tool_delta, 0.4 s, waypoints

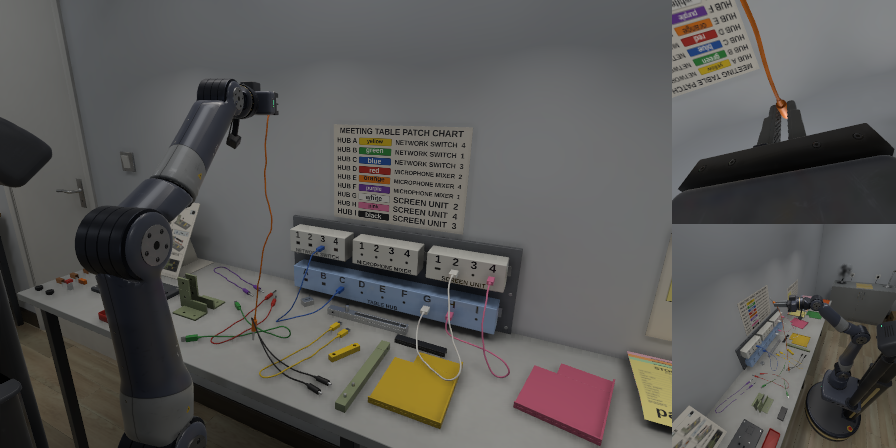R -163 9 996, 25 8 97, -97 0 25, 12. Base. Camera 640, 0 29 96, 100 1 0

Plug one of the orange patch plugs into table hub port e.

R472488499508489501488
